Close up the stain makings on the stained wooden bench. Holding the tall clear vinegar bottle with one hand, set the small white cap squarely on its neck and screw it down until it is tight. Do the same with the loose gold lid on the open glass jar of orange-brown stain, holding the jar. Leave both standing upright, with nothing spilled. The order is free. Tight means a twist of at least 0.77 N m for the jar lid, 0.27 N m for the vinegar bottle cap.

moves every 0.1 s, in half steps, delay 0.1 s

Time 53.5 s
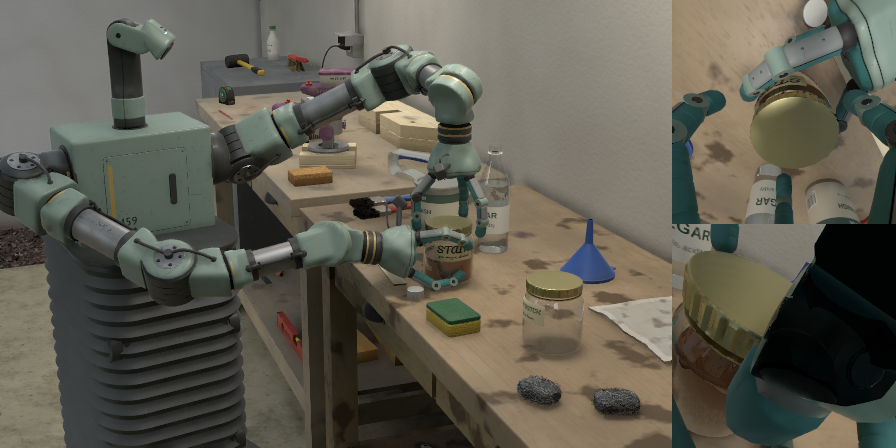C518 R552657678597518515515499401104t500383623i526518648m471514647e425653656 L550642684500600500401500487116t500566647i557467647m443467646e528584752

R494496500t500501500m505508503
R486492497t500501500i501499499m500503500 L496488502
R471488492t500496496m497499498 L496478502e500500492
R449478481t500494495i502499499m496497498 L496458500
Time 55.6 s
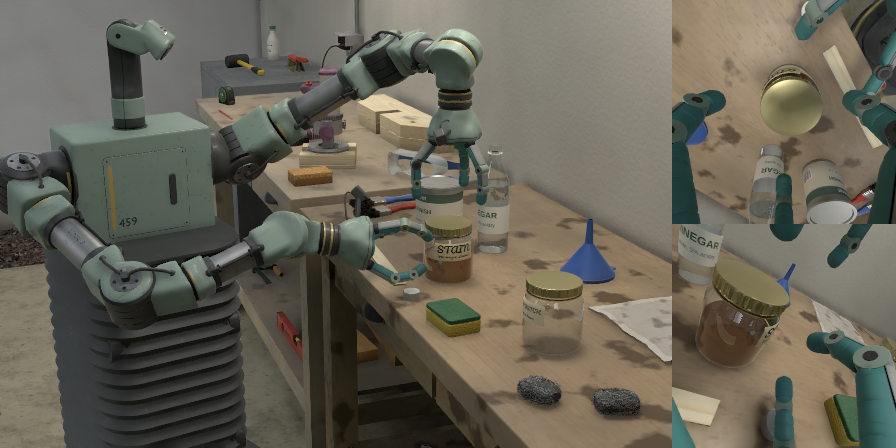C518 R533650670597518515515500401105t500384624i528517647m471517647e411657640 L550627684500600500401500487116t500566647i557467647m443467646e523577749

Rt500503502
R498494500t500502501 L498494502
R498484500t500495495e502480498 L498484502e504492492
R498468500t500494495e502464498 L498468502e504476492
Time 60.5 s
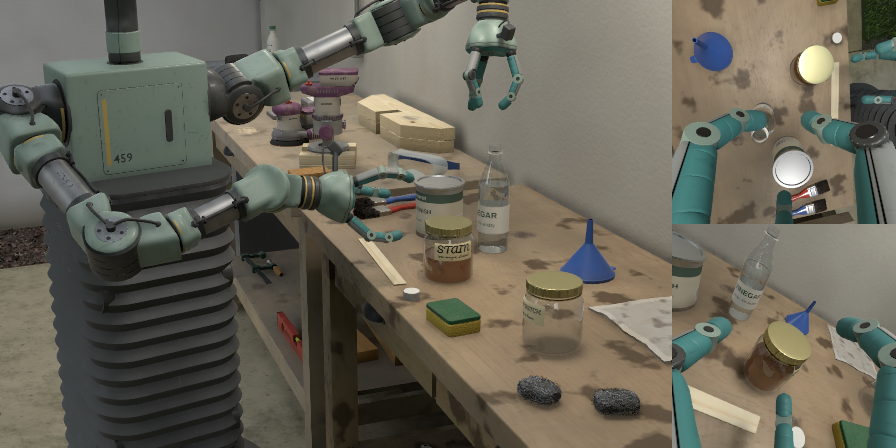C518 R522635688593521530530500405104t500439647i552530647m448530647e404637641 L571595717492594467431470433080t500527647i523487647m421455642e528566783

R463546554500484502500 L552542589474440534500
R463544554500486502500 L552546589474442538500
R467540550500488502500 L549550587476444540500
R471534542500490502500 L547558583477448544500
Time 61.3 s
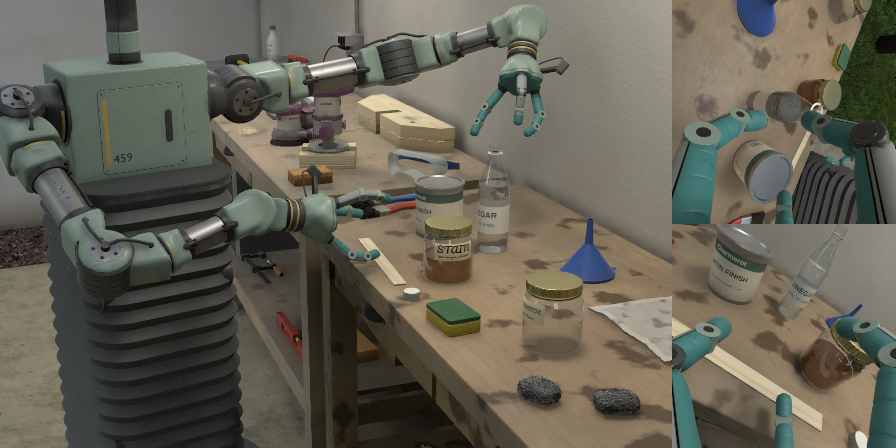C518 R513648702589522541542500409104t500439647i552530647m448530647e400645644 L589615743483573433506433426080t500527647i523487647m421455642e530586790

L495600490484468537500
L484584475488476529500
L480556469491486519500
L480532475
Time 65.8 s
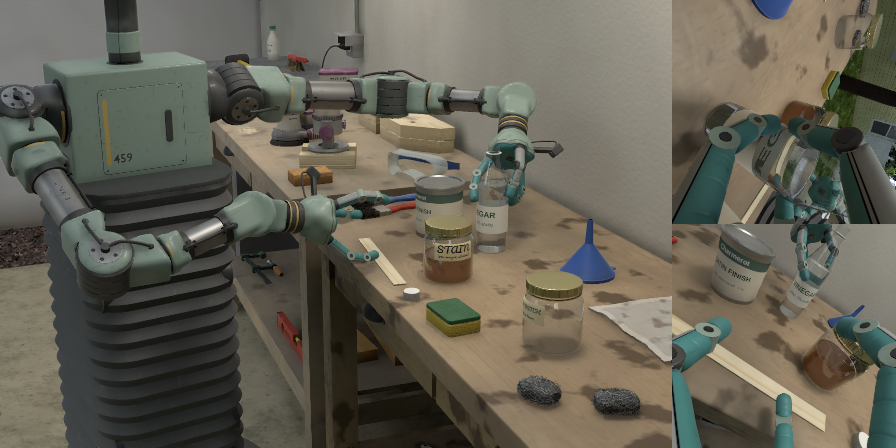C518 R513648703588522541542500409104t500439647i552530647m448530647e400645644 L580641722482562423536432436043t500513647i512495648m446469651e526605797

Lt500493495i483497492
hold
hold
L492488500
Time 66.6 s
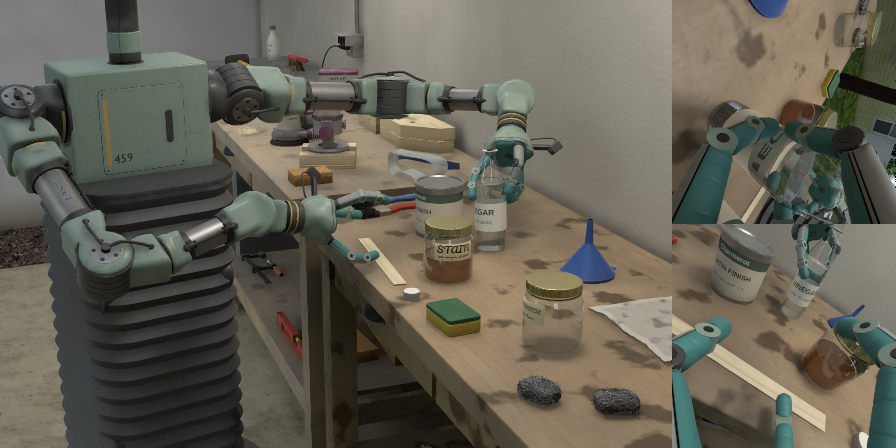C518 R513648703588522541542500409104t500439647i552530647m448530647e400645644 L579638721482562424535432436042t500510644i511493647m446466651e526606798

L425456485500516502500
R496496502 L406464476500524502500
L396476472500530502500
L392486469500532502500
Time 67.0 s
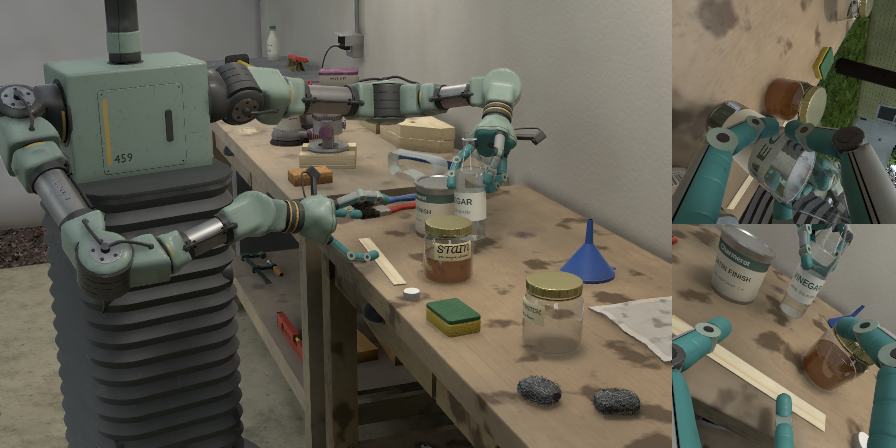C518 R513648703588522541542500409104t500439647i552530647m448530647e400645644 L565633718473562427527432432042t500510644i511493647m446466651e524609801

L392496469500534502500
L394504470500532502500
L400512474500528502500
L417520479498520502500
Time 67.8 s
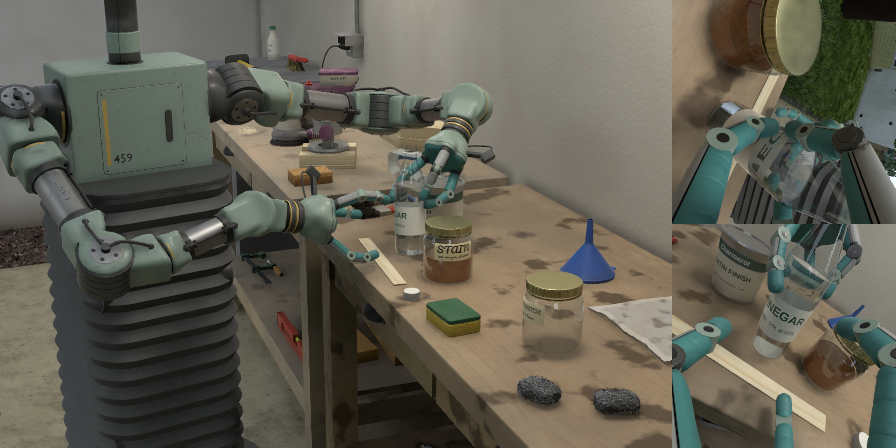C518 R513648703588522541542500409104t500439647i552530647m448530647e400645644 L538640710455562435510431428042t500510644i511493647m446466651e521616802

L494508500
L496504502
L496500502502502500500
hold
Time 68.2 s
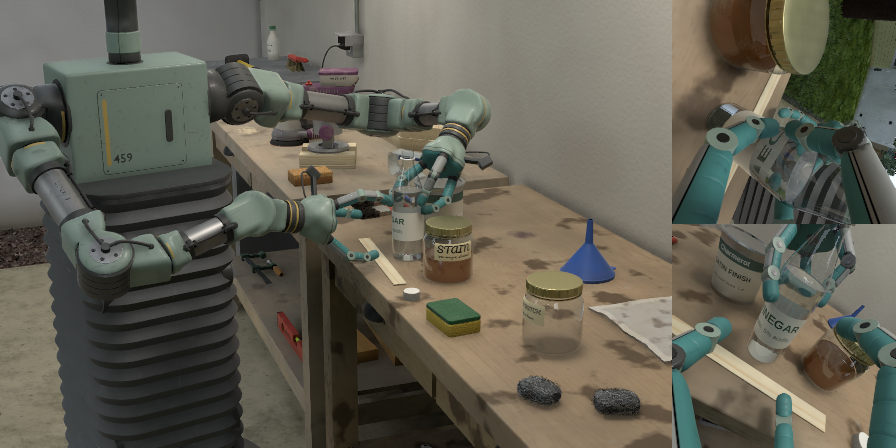C518 R513648703588522541542500409104t500439647i552530647m448530647e400645644 L537641710455562436510432428042t500510644i511493646m444468651e521616802

L498498502
hold
hold
hold
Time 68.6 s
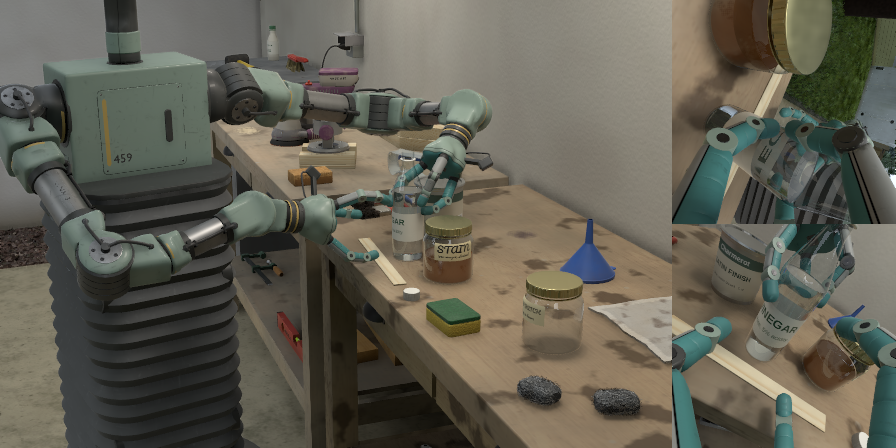C518 R513648703588522541542500409104t500439647i552530647m448530647e400645644 L538641710454562436509432427042t500510644i510493646m444469651e521616802

Lt500509500i510494500m494496499
Lt500511497i508495499m491495498
Li508495499m488493497
L496498500t500512499i509495499m488493496
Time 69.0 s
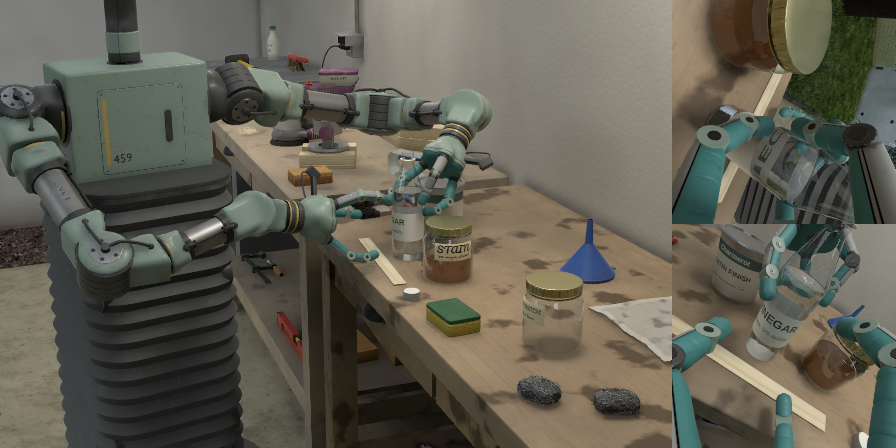C518 R513648703588522541542500409104t500439647i552530647m448530647e400645644 L538641710454562436509432427059t500519642i517489645m437464650e521615802

Lt500507503i507497501m487492495
Lt500504504i504499501m487492494
Lm491494495
Lt500500502i500501501
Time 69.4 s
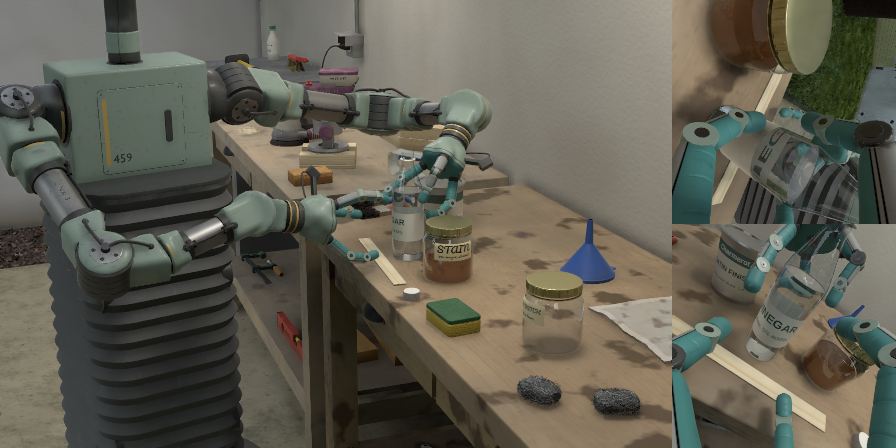C518 R513648703588522541542500409104t500439647i552530647m448530647e400645644 L538641710454562436509432427079t500526645i523486646m422455644e521616802

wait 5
L498498502
L500498500
hold
hold
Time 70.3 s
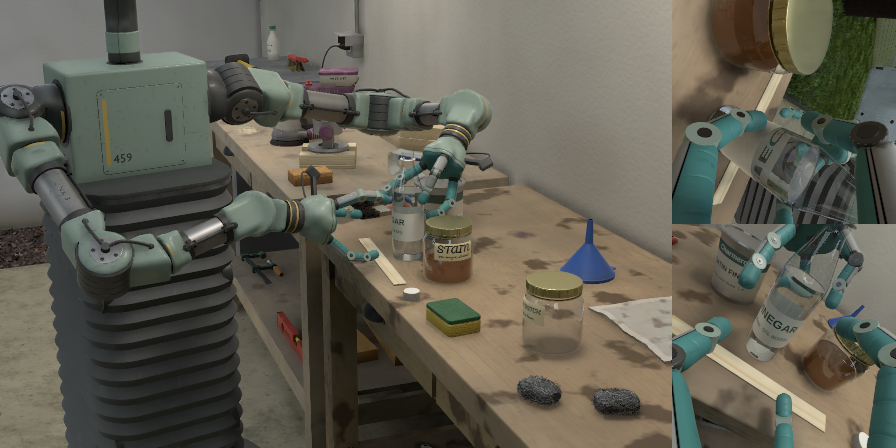C518 R513648703588522541542500409104t500439647i552530647m448530647e400645644 L538641710454562436510432427080t500526646i523487647m421454642e521615802

hold
hold
L503494510
L513488519
L530480536
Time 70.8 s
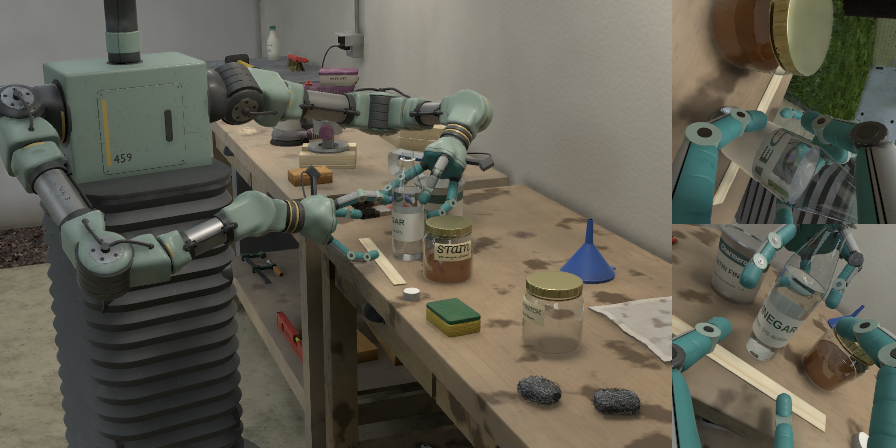C518 R513648703588522541542500409104t500439647i552530647m448530647e400645644 L539641711454562436510432427080t500526646i523487647m421454642e521615802

L543474547
L549472555
L547472551
L537478540
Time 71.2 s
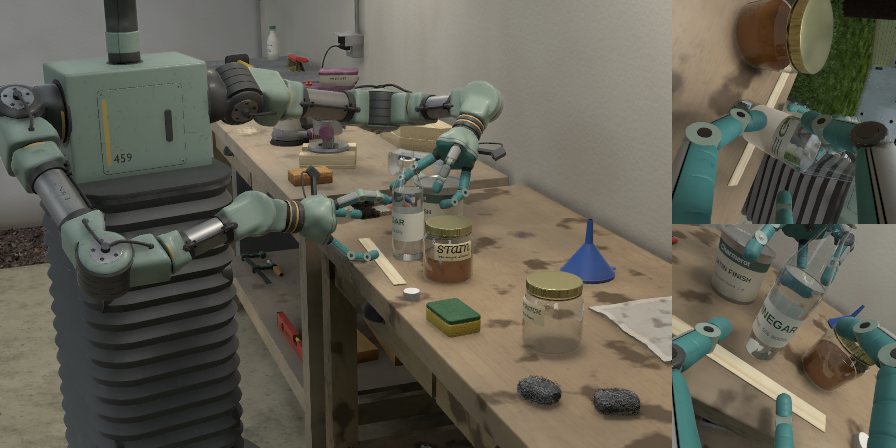C518 R513648703588522541542500409104t500439647i552530647m448530647e400645644 L547637719455562436510432427080t500526646i523487647m421454642e521613803

L522484527500500500500
L509490515
hold
hold
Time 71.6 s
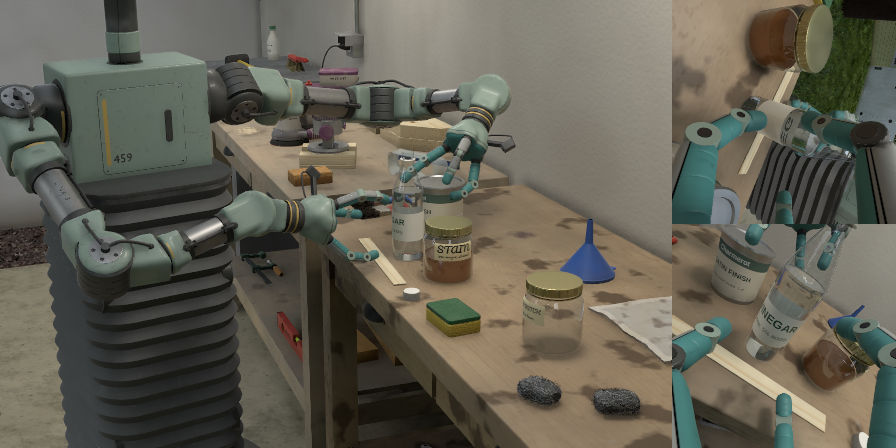C518 R513648703588522541542500409104t500439647i552530647m448530647e400645644 L550635723454562436510432428080t500526646i523487647m421454642e522611803

hold
L506488504502500498500t500505500i504498500m512507504
L518476507m519511504
L541454514506500494500i504498500
L559434518507500492500m512507501
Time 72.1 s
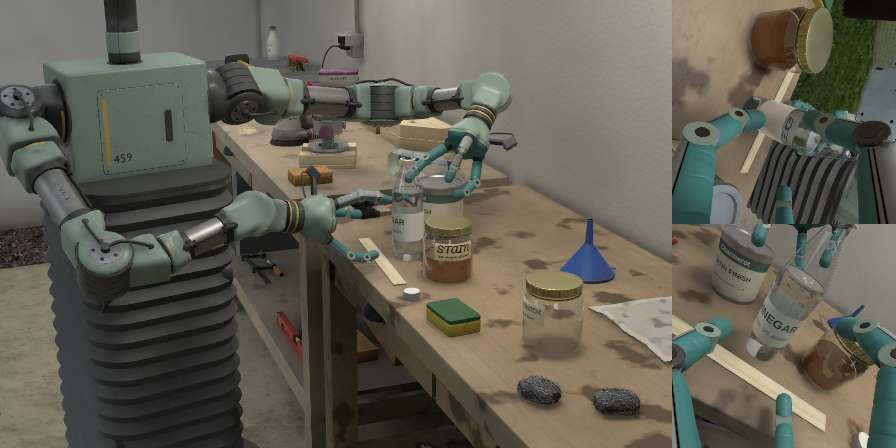C518 R513648703588522541542500409104t500439647i552530647m448530647e400645644 L553634723455562436509432427075t500531647i526485647m434462646e523608801

L575414521511502489500m511506500
L583404519515502487500m511506500
L585398513517502487500m510506500
L582398503517502485500m510506500
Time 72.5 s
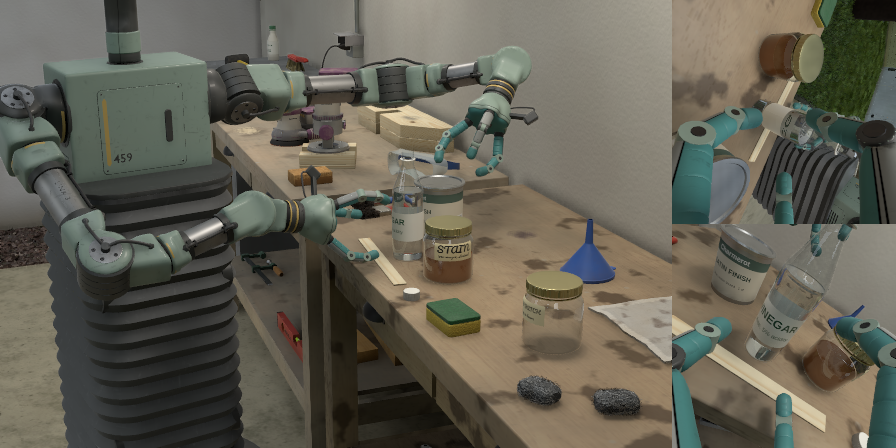C518 R513648703588522541542500409104t500439647i552530647m448530647e400645644 L566620727458569441505437422066t500531647i527484647m448470647e530591791

L569408486517502485500m510506500
L554418471515502485500m510506500
L537432456515502487500m510506500
L514446429515502485500m510506500
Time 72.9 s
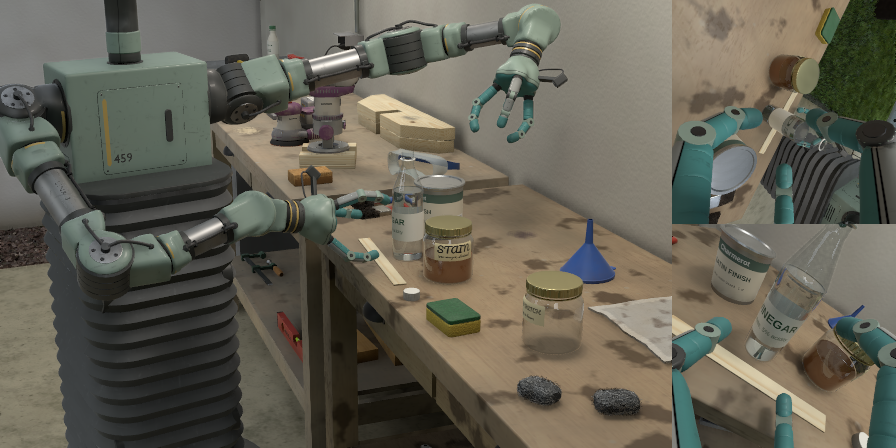C518 R513648703588522541542500409104t500439647i552530647m448530647e400645644 L580604724464579450499445416056t500531647i527484647m460477647e533572771

L490464400519502483500m510506500
L463486382521502483500t500499500i499500500m504502500e500484464
L444504379521502483500t500496499i495503498m503502499
L433522386521502481500t500501500i500500499m503502500
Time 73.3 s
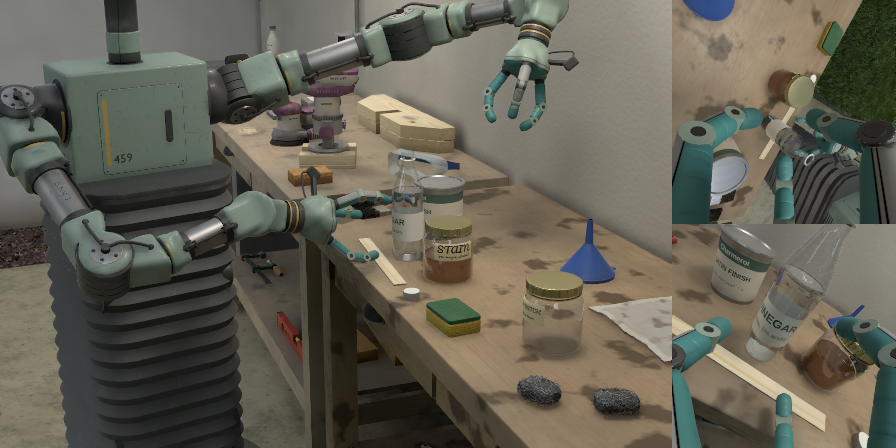C518 R513648703588522541542500409104t500439647i552530647m448530647e400645644 L578601708470586459493455411050t500531646i527484647m468482647e533567762

L425532392521504481500t500501500i501499500m504502500
L418544401521504483500
L412552407521502483500m503501500e504506468
L409558415521502483500e502502464
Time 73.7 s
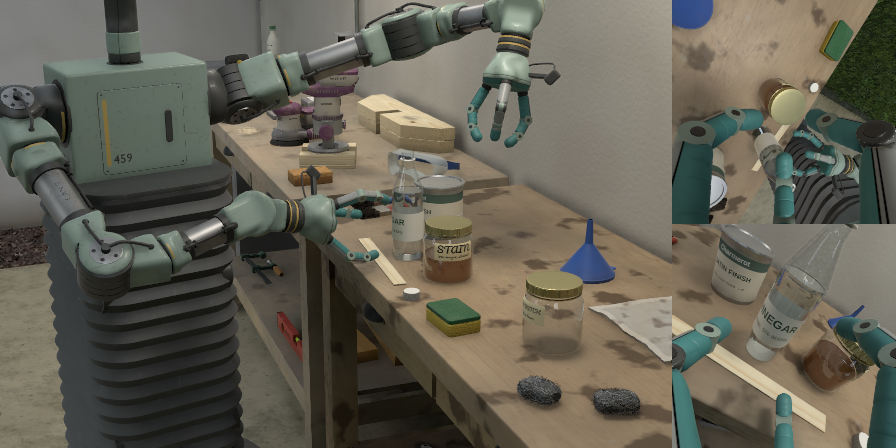C518 R513648703588522541542500409104t500439647i552530647m448530647e400645644 L566607690479593471487468406047t500531646i527484646m471483646e533566759

L407564424521502483500m501501500e499496456
L407570430519504485500e495486446
L408574434519502485500e492484436
L410580437517502487500e489484427
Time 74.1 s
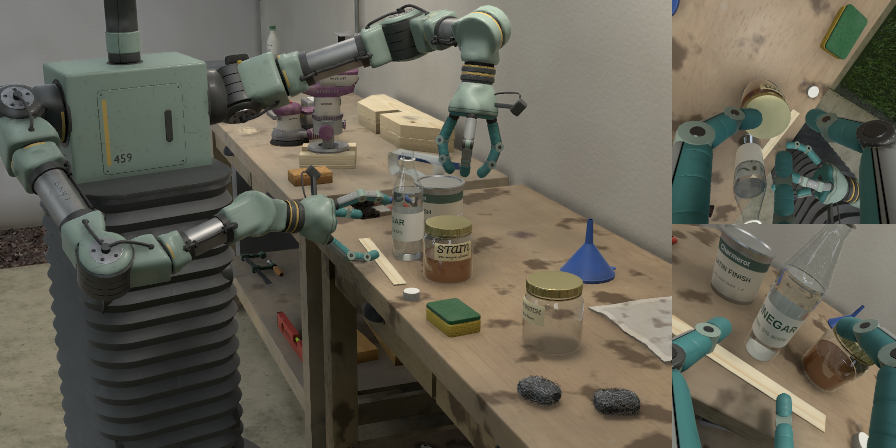C518 R513648703588522541542500409104t500439647i552530647m448530647e400645644 L551619677489598484482482403047t500531646i527484646m473484646e533565751

L414586441517502487500e487486419
L423596449515502489500e489500415
L433602456515502489500e491516414
L450600467511502491500e493526424
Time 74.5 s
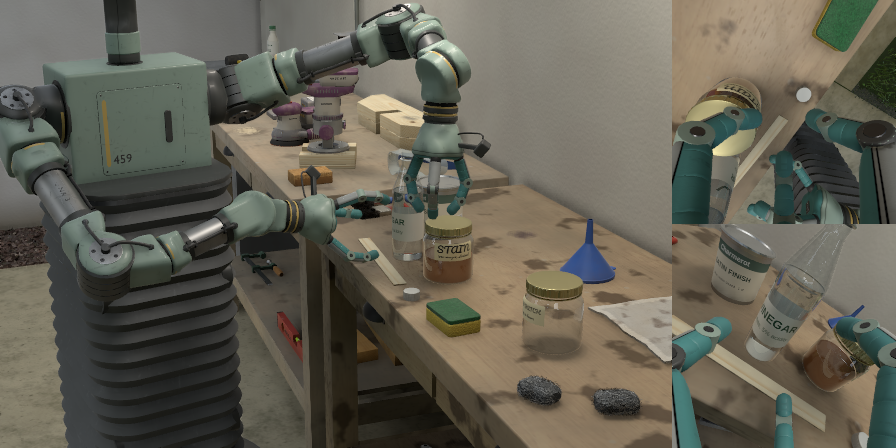C518 R513648703588522541542500409104t500439647i552530647m448530647e400645644 L537635667496600494480494402046t500531646i527484646m473484646e531564738

L467590478510502493500e492524434
L481566489e493516454
L490544495502500498500e496514472
L494522500500500498500
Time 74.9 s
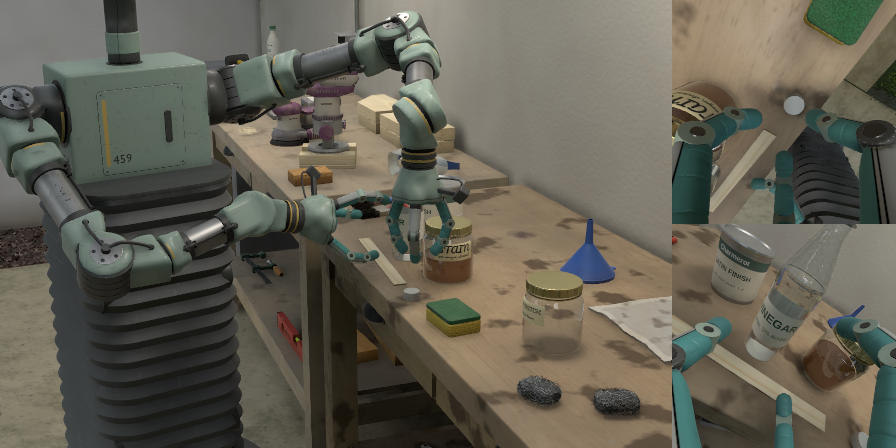C518 R513648703588522541542500409104t500439647i552530647m448530647e400645644 L532650663500600500479500402046t500531646i527484646m473484646e529566729

hold
hold
hold
R506500506 L496504498
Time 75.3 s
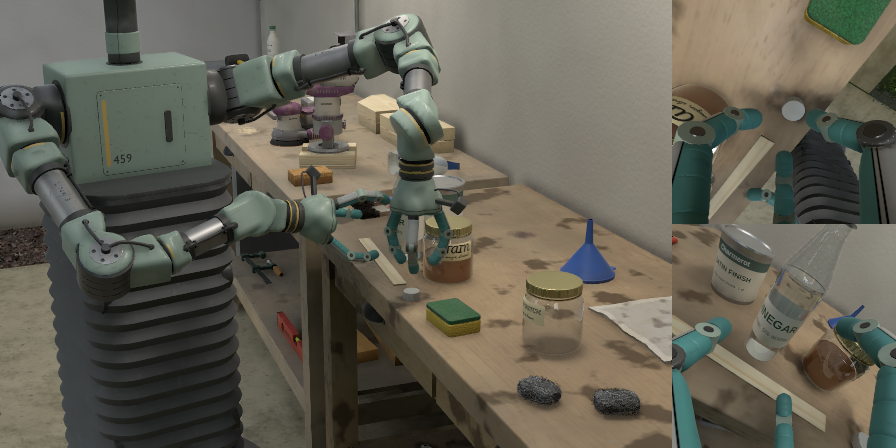C518 R513648703588522541542500409104t500439647i552530647m448530647e400645644 L532652663500600500479500402046t500531646i527484646m473484646e530567729

R519502511 L494514496
R541504521 L490532493
R556504531 L490544493
R564506534498500500500 L490548493e496520472
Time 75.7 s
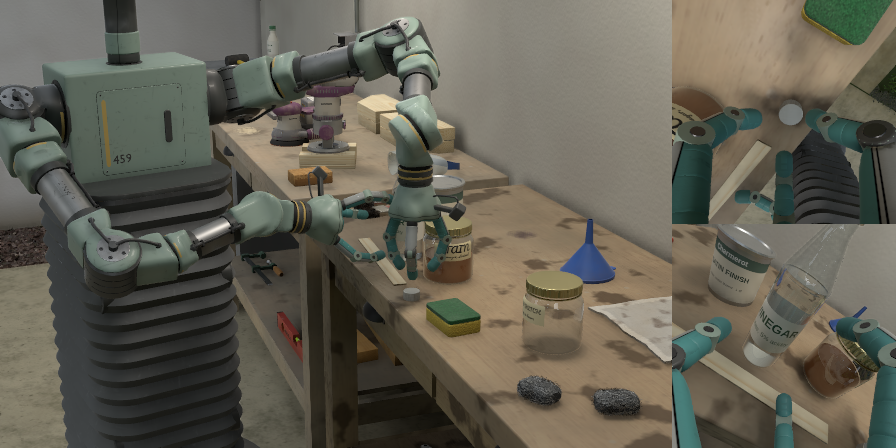C518 R519649705588522541542500409104t500439647i552530647m448530647e405644648 L531657662500600500479500402046t500531646i527484646m473484646e530569727

R562504532 L492544495e492510470
R552504525 L494532496e490502473
R539500520 L494522498e493502478
R527500512 L494514500e495504482
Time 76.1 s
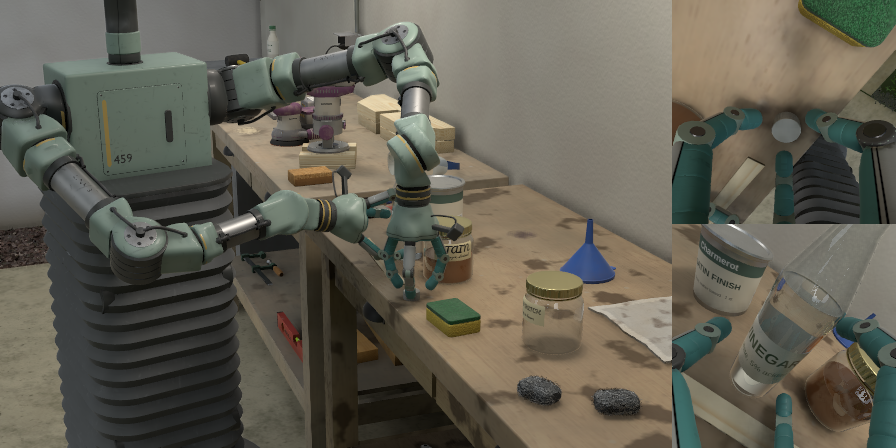C518 R529650710588523541542500409104t500439647i552530647m448530647e414641654 L530664661500600500479500402046t500531646i527484646m473484646e528570723

R519498511 L496510500e495502486
R510498507 L496508502
R504498506 L498504500
hold
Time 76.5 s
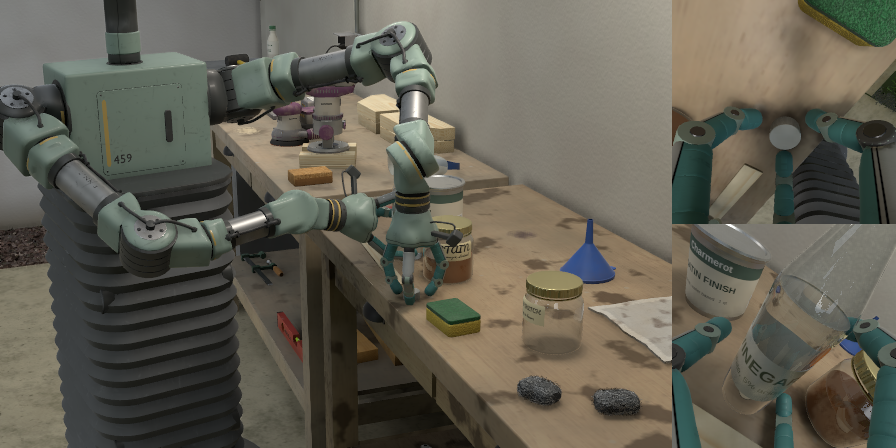C518 R532650711588523541542500409104t500439647i552530647m448530647e416640657 L530666661500600500479500402047t500531646i527484646m473484646e528570721

R498496502
hold
Li500501500
hold
Rt500503500i497498500m504498500 Lt500497500i497503500m503502500
Rt500504500 L496498502t500496500i496503500m504502500
Ri497498500m504498500 L496496502t500496500
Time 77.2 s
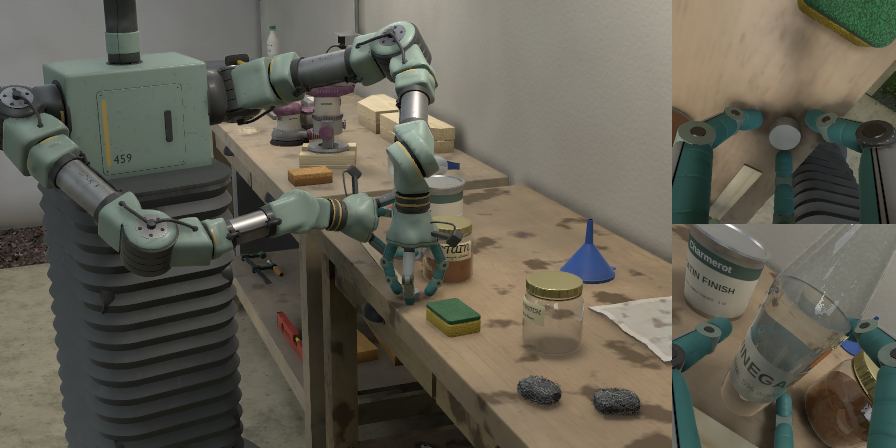C518 R532650712588523541542500409100t500442647i550529647m450529647e416640657 L530666661500600500479500402043t500529646i525486646m474485646e528570721

Rt500503500i496498500m504497500 Lt500496500i496502500m504502500
Ri496498500m504497500 Lt500496500i496502500m504502500
Rt500502500i496498500m504497500 L498496500t500496500i496502500m504502500
Rt500503500i496498500m505498500 Lt500496500i496502500m504502500
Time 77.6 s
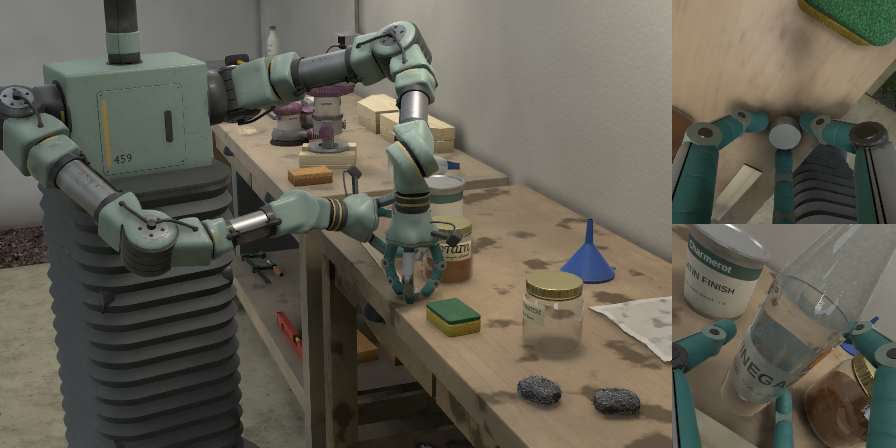C518 R532650711588523541542500409092t500444647i546527647m455526647e416640657 L530666661500600500479500402033t500524646i521488646m478487646e528570721

Rt500503500i496498500m505498500 Lt500496500i496502500m504502500
Rt500503500i496497500 Lt500496500i496502500m504503500
Rt500504500i496497500m499500500 Lt500496500i496502500m504503500
Rt500505500i496497500m499500500 Lt500499500i499501500m501501500
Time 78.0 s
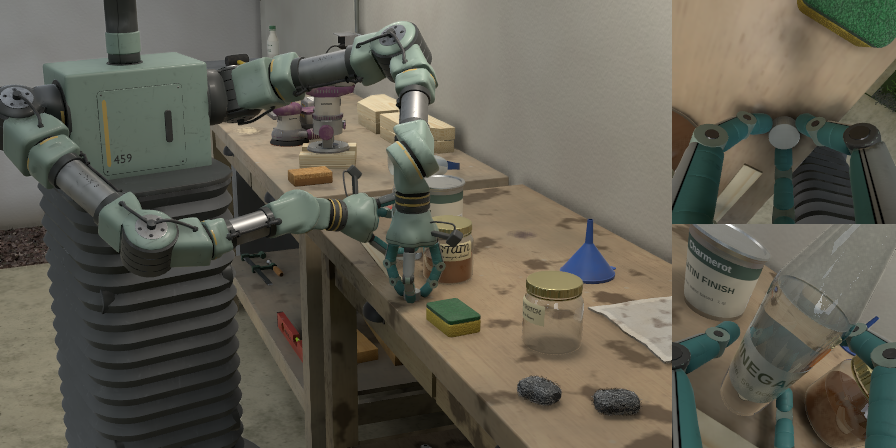C518 R532650711588523541542500409084t500448647i542524647m458525647e416640657 L530666661500600500479500402026t500521647i518490647m481489647e528570721

Rt500505500i496497500 Lt500496498i494504497m506504497
Rt500505500i496497500 Lt500492496i489507494m511507494
Rt500505500i500500499 Lt500489495i486508493m514508493
Rt500501500i499499500m501499500 Li487507493
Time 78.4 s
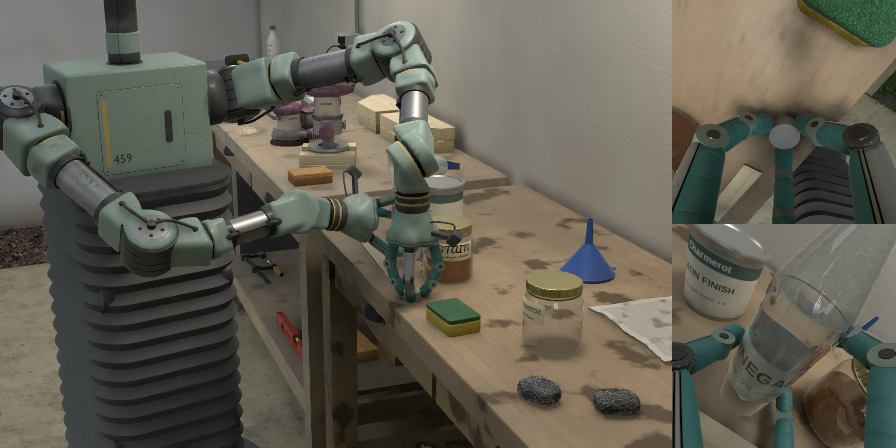C518 R532650711588523541542500409079t500453647i540523647m457525647e416640657 L530666661500600500479500402024t500520646i517491646m482489646e528570721

Rt500505499i493496498m507496499
Rt500509498i487491497m513492498
Rt500512498i484490497m515491498
Ri488491497m511492498
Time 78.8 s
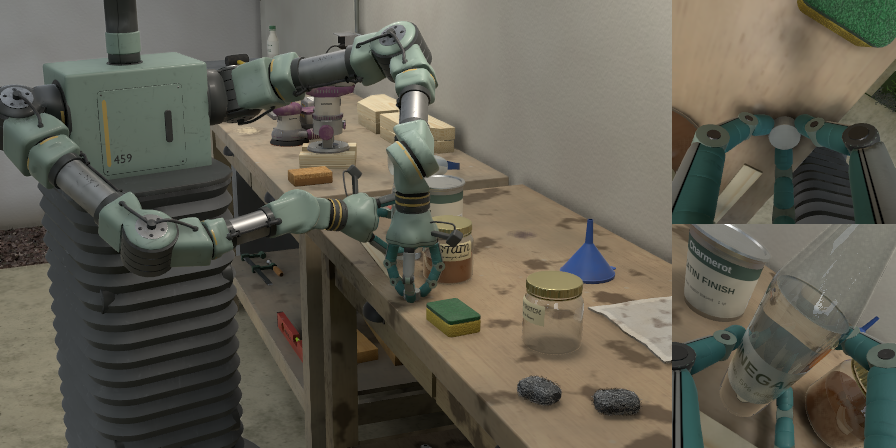C518 R532650711588523541542500409071t500454646i535522646m463523646e416640657 L530666661500600500479500402023t500520646i516490646m482489646e528570721

Rt500515498i489491498m510492499
Ri491491498m508492499
Rt500514498i491490498
Rm507490498
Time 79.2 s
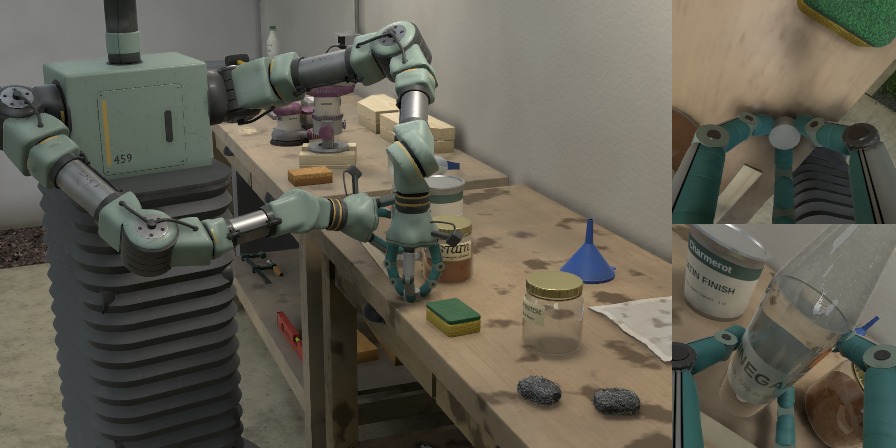C518 R532650712588523541542500409069t500454647i533521646m465523646e417639657 L530666661500600500479500402023t500520646i516490646m482489646e528570721

Ri492489498
L498494502
L496482502
Ri493488497m506490498 L496466502
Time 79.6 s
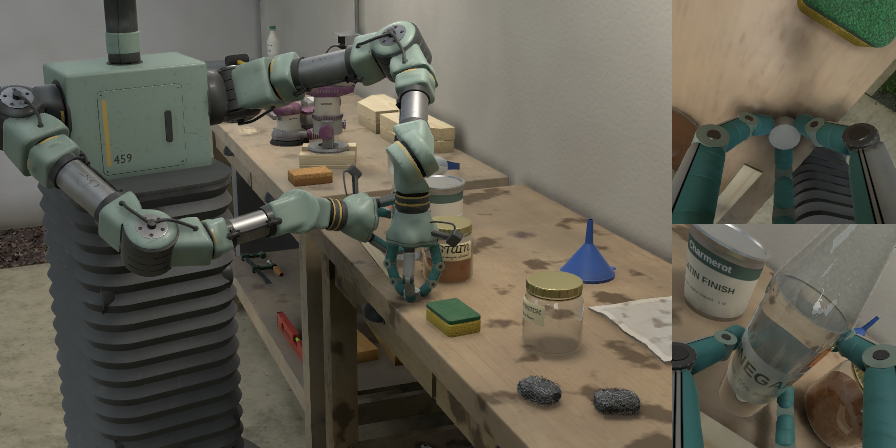C518 R532650712588523541542500409069t500454647i533521646m465522646e417639657 L530665661500600500479500402023t500520646i516490646m482489646e528569722

L496436502500496500500
L498410506500490500500
L499386516500478500500
Ri494488497m505490498 L500376528500466500500
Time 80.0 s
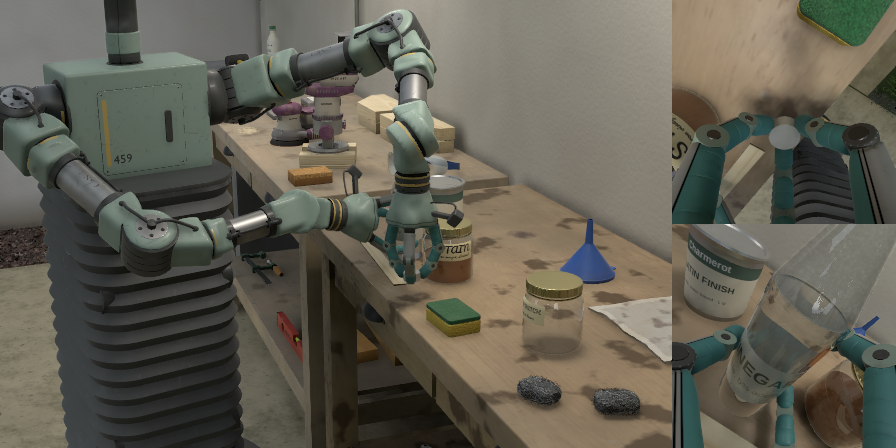C518 R532650711588523541542500409069t500454647i534520646m465522646e416640657 L530652662500600500484500401023t500520646i516490646m482489646e526562725

L499374542500454500500e489438557
L499378554500446500500e490442567
Ri494489498m504490499 L500384564502440500500i489507494m512508493e490448573
L500390572502438500500
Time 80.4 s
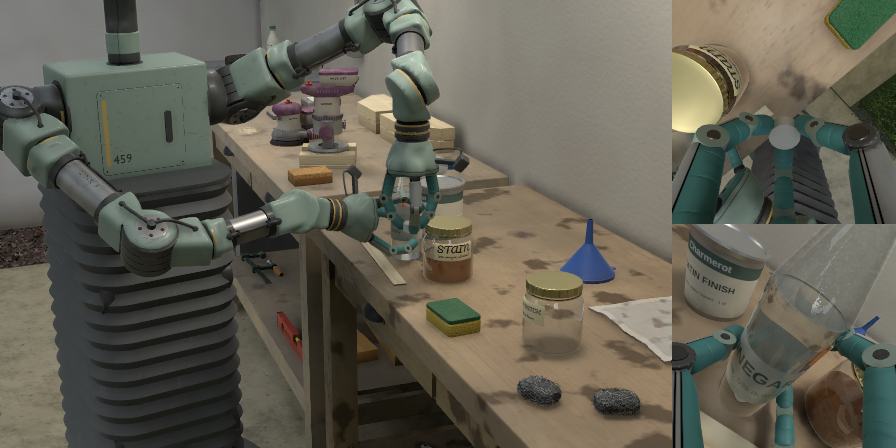C518 R532650712588523541542500409069t500453647i534520646m464521646e417640657 L530629671500600499518499402023t500520646i516491646m482490646e525551737

L499394578502438500500
L499400582502436500500
Rm503489498 L499402584500436500500
L501404586500436500500
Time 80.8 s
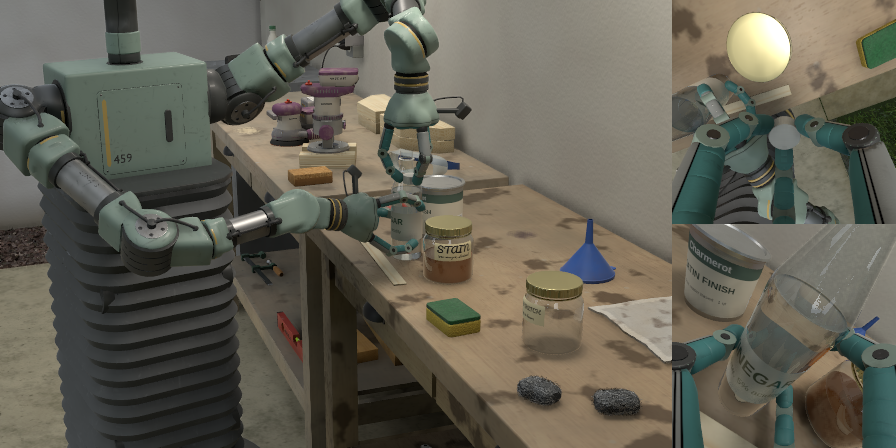C518 R532650712588523541542500409069t500453647i534520646m464521646e416639657 L531615683500600500550500413023t500520646i517491646m483490646e522543753

L501406588500436500500
L502408592502438500500e475478584
L500414598502442500500
L502428602502446500500
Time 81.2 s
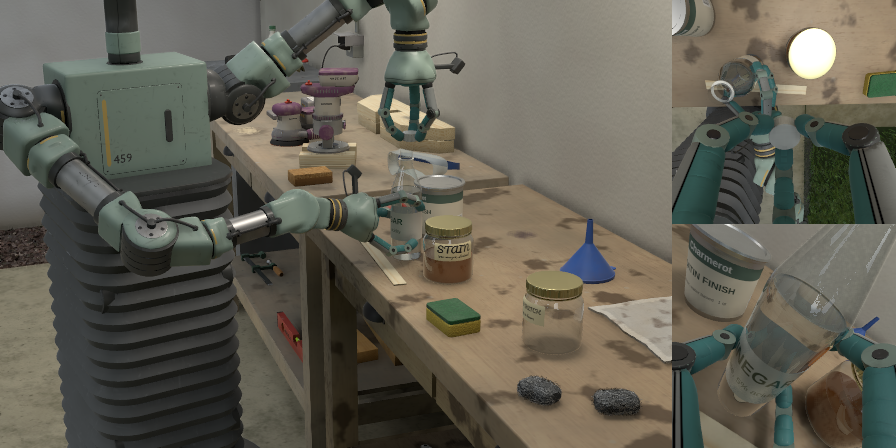C518 R532650712588523541542499409069t500453647i533519646m464521646e416639657 L531598701500600499580499440023t500520646i517491646m483490646e517539769

L502470594502454500500
L501510576502464500500
L499534548502476500500
R498498500 L499534524
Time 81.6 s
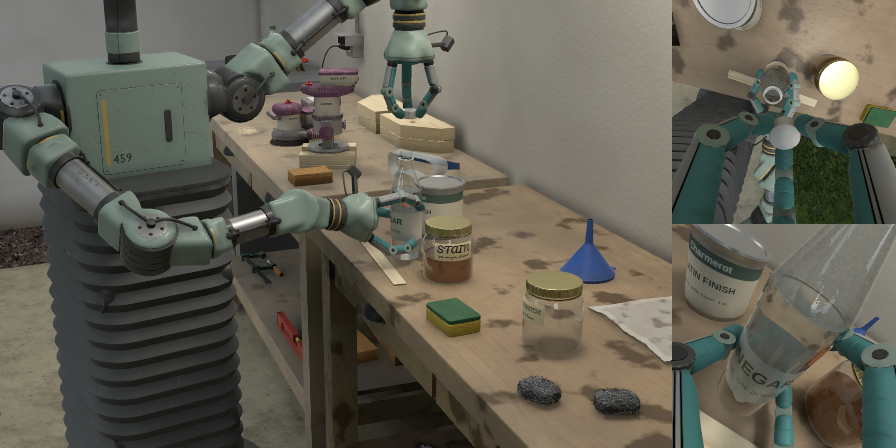C518 R532650712588523541542499409069t500453647i533519646m464521646e416639657 L532598713500600499590500457023t500520646i517491646m483490646e516541782

L499520510502494500500
hold
hold
hold
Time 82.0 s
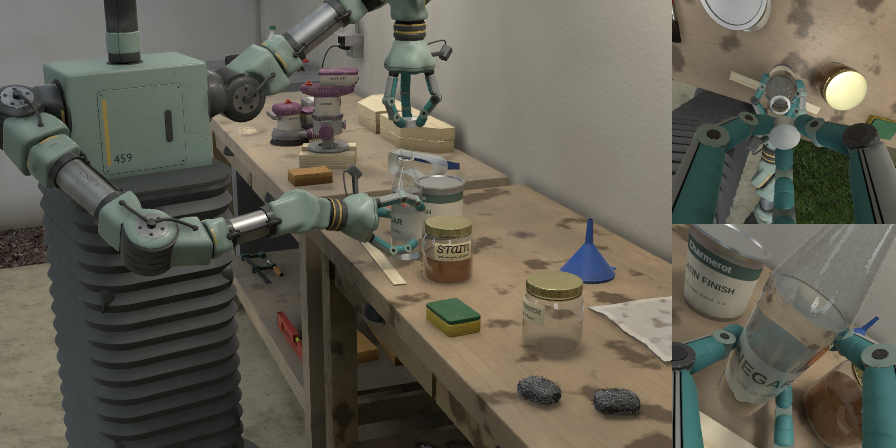C518 R532650711588523541542500409069t500453647i534519646m464521646e416639657 L532601714500600500592500460023t500520646i517491646m483490646e517543783

L496498500500484500500
L498498500500466500500
L498498500500442500500m512507494
L498496500500422500500e506506498
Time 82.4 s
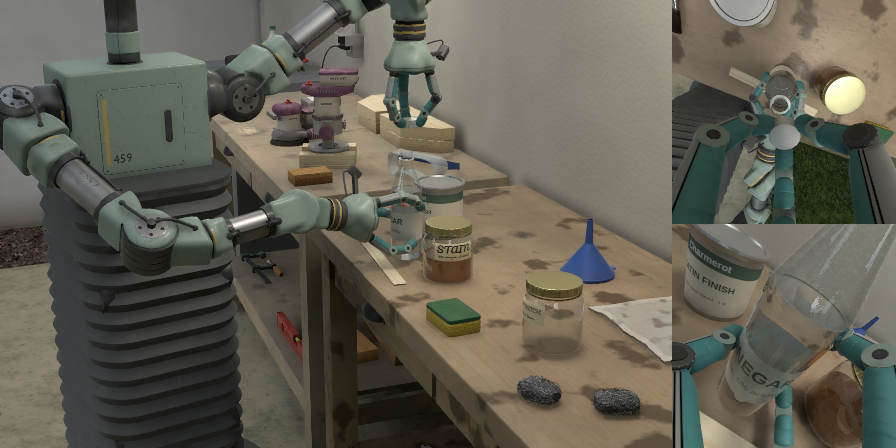C518 R532650712588523541542500409069t500453647i534519646m464521646e416639657 L532601714500600500597500475023t500520646i517491646m483490646e516543783

L496496500500402500500
L496496500500388500500
L496498502500380498500
L496498502500378498500
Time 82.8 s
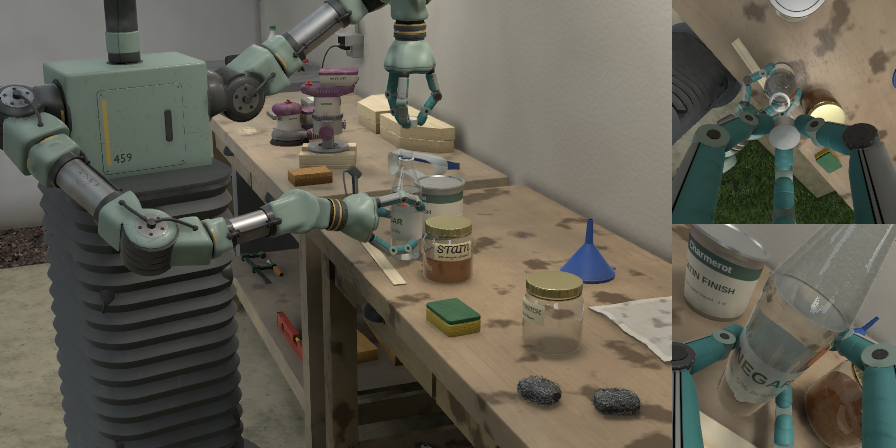C518 R532650712588523541542500409069t500453647i534519646m464521646e416639657 L532601714500600500590500544023t500520646i517491646m483490646e517543783

L496496500500376500500e504506500
L498496500498376500500
L498498500498376500500
L498498502500380500500
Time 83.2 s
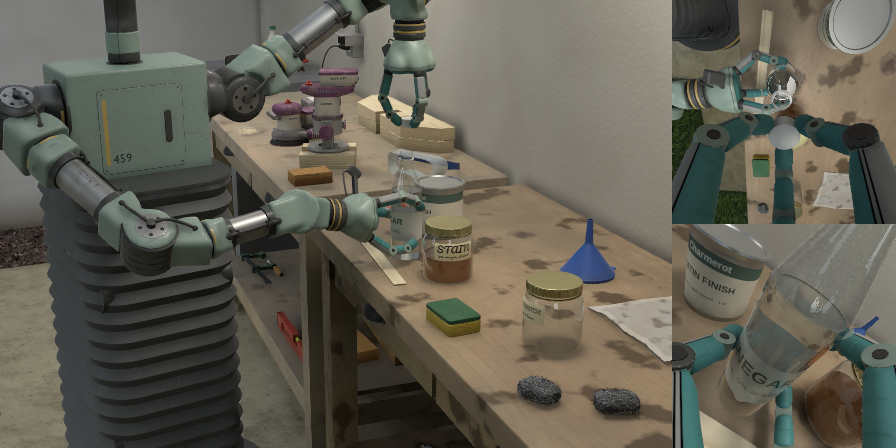C518 R532650712588523541542500409069t500452647i534519646m464521646e416639657 L532601714500600500546500589023t500520646i517491646m483490646e517544783

L496498502500392500500
L496496500500410500500
L496496500500432500500
L498496500500452500500e506506496
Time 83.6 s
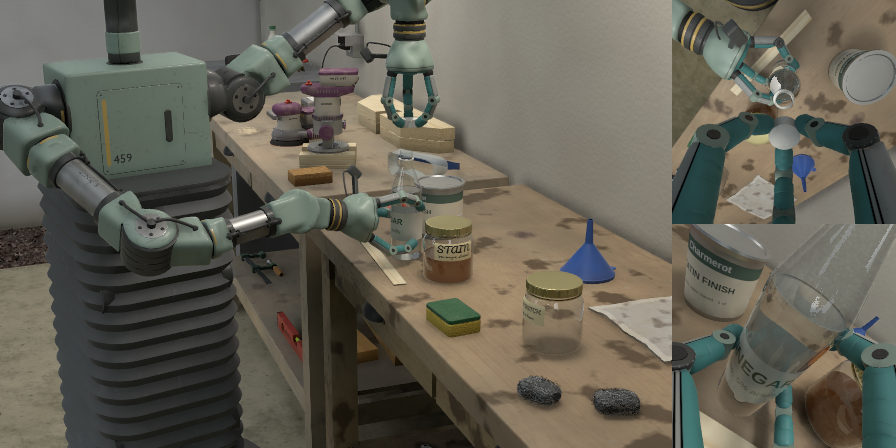C518 R532650712588523541542500409069t500453647i534519646m464521646e416639657 L532601714500600500491500600023t500520646i517491646m483490646e517543783

L498498500500472500500
hold
L496498502500496500500
L496496502
